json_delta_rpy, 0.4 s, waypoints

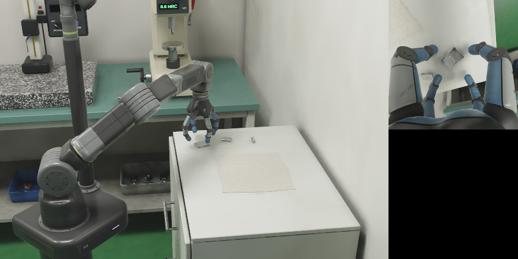R 128 574 47, 1 0 -100, -91 41 0, 84, tips 0 -50 146, 50 0 147, 0 50 147, -50 0 147. Camera 1252 -858 947, -57 70 -43, 78 62 -1

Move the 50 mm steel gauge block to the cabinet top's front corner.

{"arm": {"position": {"x": 3.5, "y": 1.2, "z": -14.0}, "rotation": {"roll": 0.0, "pitch": 0.0, "yaw": -0.5}, "grip": 0.46, "thumb": {"thumb_x": 0.0, "thumb_y": 6.0, "thumb_z": 0.0}, "index": {"index_x": -6.5, "index_y": 0.0, "index_z": 0.0}, "middle": {"middle_x": 0.0, "middle_y": -6.5, "middle_z": 0.0}, "ring": {"ring_x": 6.5, "ring_y": 0.0, "ring_z": 0.0}}}
